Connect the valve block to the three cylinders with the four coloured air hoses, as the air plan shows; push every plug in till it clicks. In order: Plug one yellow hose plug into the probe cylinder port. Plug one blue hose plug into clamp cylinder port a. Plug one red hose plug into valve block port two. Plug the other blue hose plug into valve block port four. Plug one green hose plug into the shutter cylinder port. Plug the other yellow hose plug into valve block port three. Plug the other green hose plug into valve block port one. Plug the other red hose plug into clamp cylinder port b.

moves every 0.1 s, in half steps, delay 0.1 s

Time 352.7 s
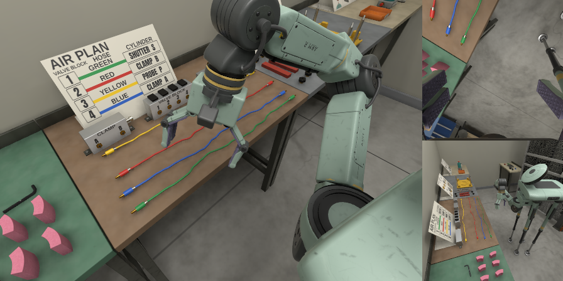C548 R491588318471594483593523472120e579576362

hold
B496497502
B487491507
B475482513
B464474518
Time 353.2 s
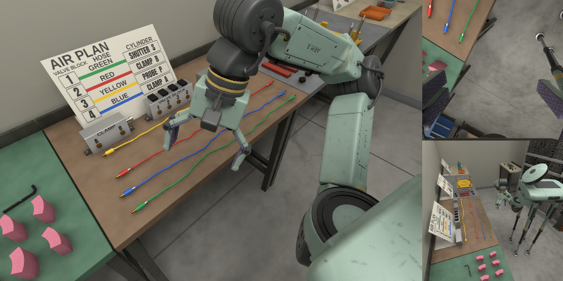C548 R495588314472594482594523474120e582576359

B456468522
B454465524
B456467523
B459470521
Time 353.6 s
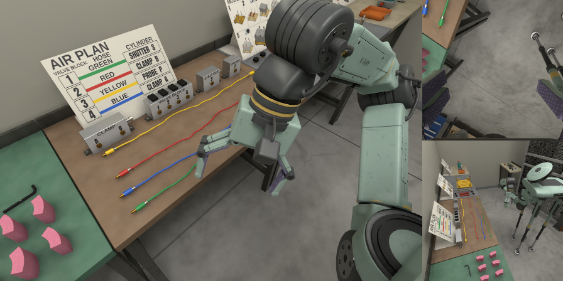C548 R512588298473594480595523480120e596576349

B469477516
B479484511
hold
hold
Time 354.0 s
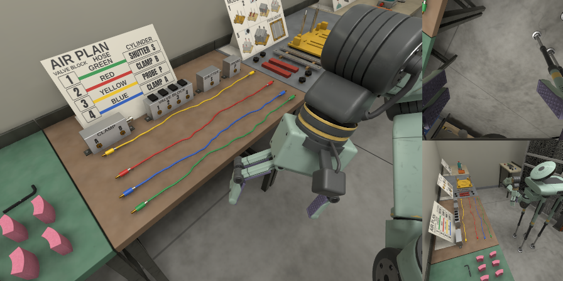C548 R522587291473594480596524484120e603576345

hold
hold
hold
hold
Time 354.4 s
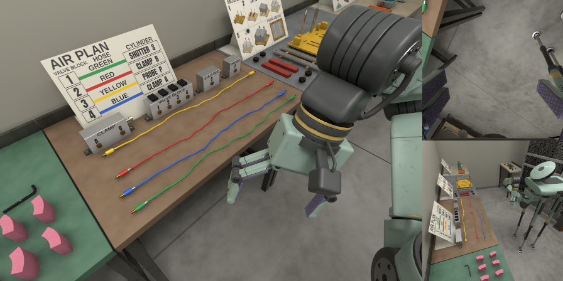C548 R521588291474594480596523483120e602576345

hold
hold
R499500494497502501500
R499500487491502499500
R499500477486504500500e506502499
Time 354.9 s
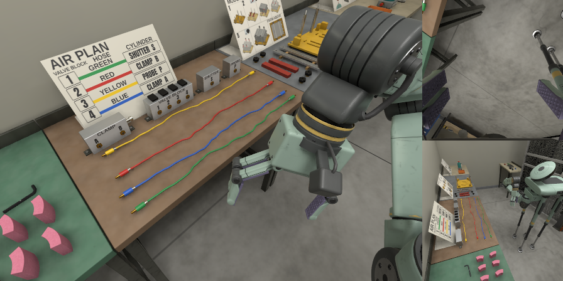C548 R521588290474594477596522482120e602577345

R498498467480508498500e511500498
R500496458473510496500e511500498
R497492452466512496500e513504499
R497488444460516494500e517506500
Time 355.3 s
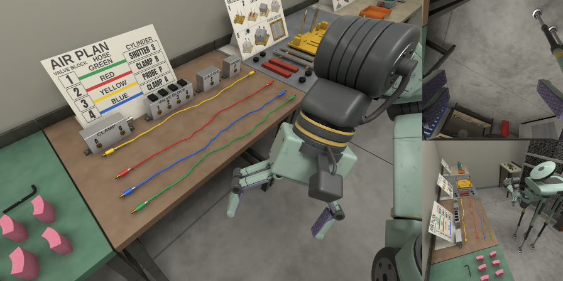C548 R520587281473588462594516471120e605577345

R496480439452520491500e517506500
R494472435445522489500e520508499
R490462437440526485500e523510499
R486450439435530482500e523510499
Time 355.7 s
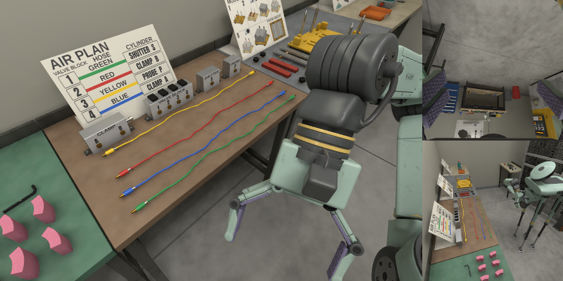C548 R519581268471571436588494454120e609577344

R480436445427536476500e526510498
R472426459423538471500e528510498
R463420477416540467500e529512496
R453414497412544461500e531512494
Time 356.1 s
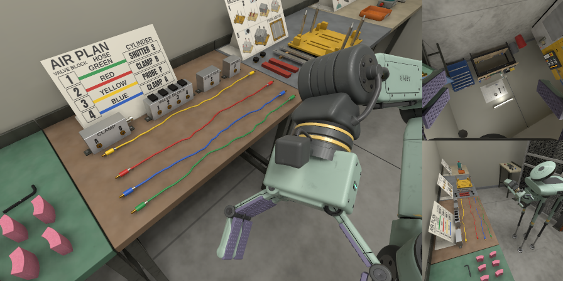C548 R513566258461536415568448448120e614578343

R444414522407548455500e533514494
R434422549402548452500e533514494
R429438575401548449500e535512492
R426456600398550447500e533512491
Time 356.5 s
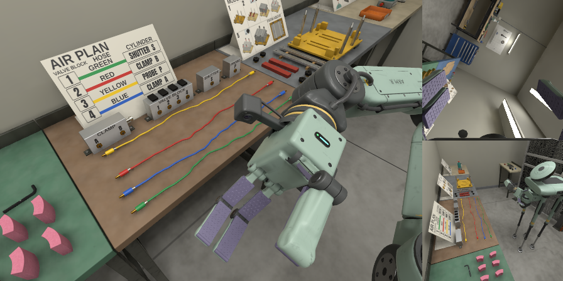C548 R499550267437495423527405484120e620580341

R429478621397554446500
R439506635400552448500
R451530646398554447500
R467550650399556450500
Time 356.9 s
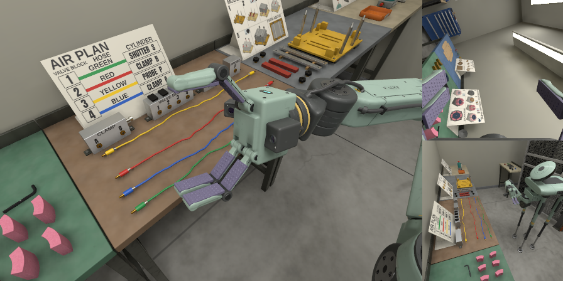C548 R486550295409482464496415553120e627582338

R490564649401558454500
R512574652399560460500e539502476
R535580653399564467500e539500471
R555578645399566477500e538498470
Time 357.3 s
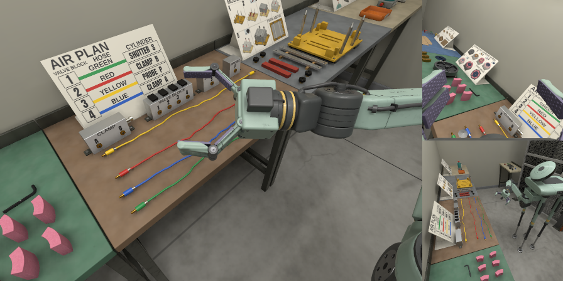C548 R488565327401502513512474596120e635584334

R568572630405566486500e535496471
R578568617412566493500e531496473
R584564600422566500500e528496473
R591562590426568505500e527494472
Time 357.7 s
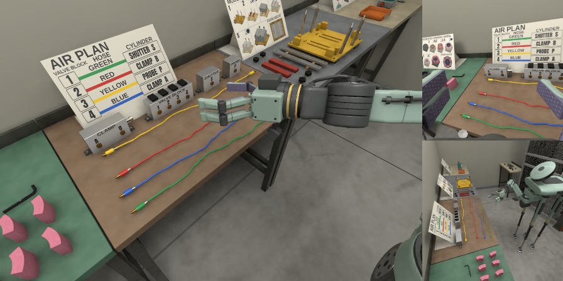C548 R504580353417528548555533577120e643584328

R594556575434566508500
R595552563440564510500
R596550551446564511500
R592546539452562510500e518496481
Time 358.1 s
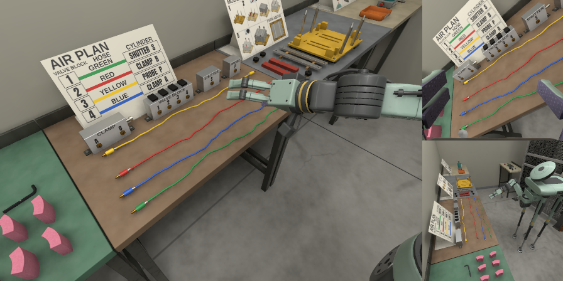C548 R524591366440548564575563522120e648584323

R589542530459558510500e515498481
R585538522464554509500e515498481
R577534515468550507500e512494482
R569528509473546508500e510496485
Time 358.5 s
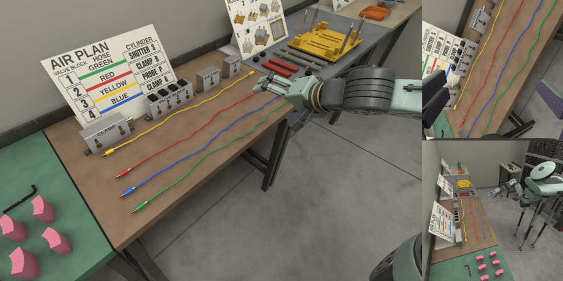C548 R542600371463563568569568475120e652585319

R563524504478542507500e509496487
R552518502484536506500e508496488
R542514500485528504500e504496491
R533512498489522502500e503496492
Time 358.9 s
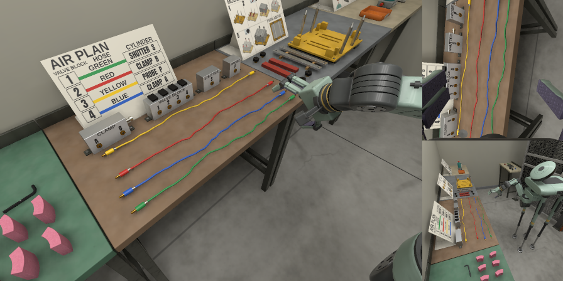C548 R554604371477571566555566449120e654585316

R524508500494516501500e502498494
R514504500497510501500
R507502500497504501500
hold
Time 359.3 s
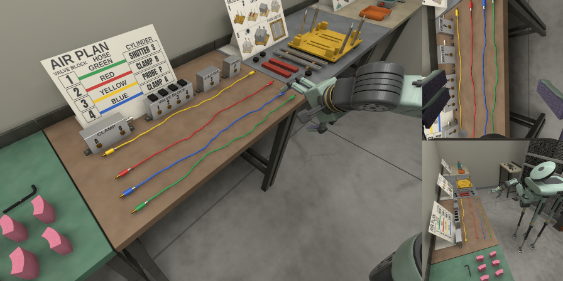C548 R557605371482573566550565442120e654584315

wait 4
R497500501
hold
hold
hold
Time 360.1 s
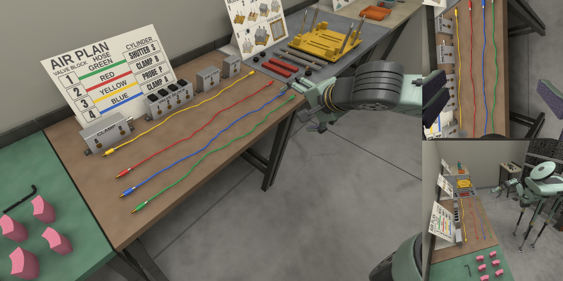C548 R557605371482573566550565442120e654584315

B502500500
B509497502
B520492505
B532486509
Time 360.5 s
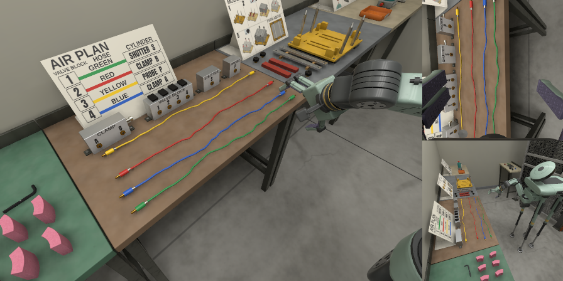C548 R555605374481573566550565443120e652584319

B543482512
B550480513
B556478515
B559476516
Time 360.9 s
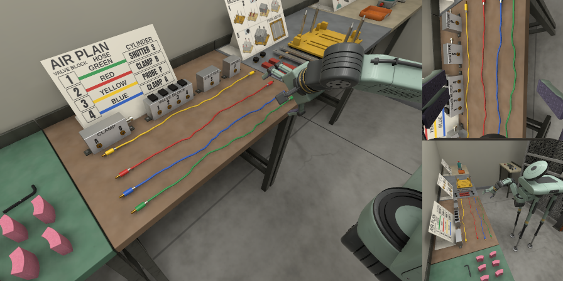C548 R544605394479573565552565444120e643584342

B560475516
B557477515
B554478514
B547481513
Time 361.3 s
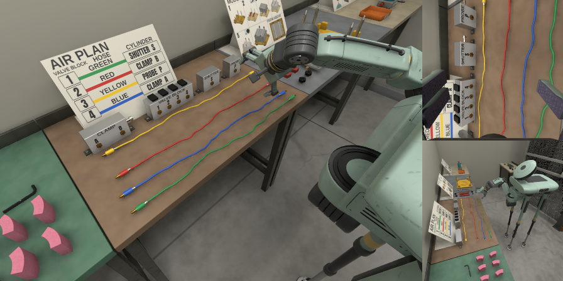C548 R529605417476573564555564447120e631584370

R501498498 B538484510
B529488508
B516493505
hold
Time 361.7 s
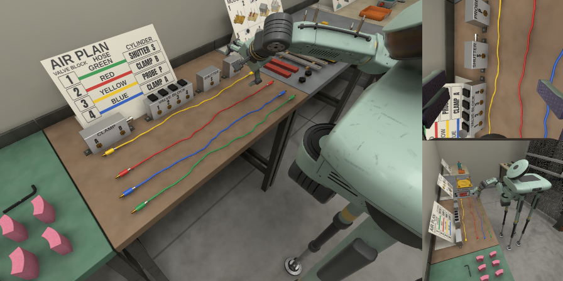C548 R520605428474573563556564448120e623584384

hold
hold
hold
hold
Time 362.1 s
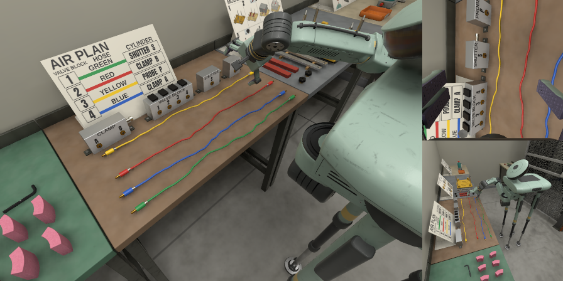C548 R521605428474573563556565448120e624584383

hold
R504504511500500500460
R509510529498500499460
R516516551501502496460
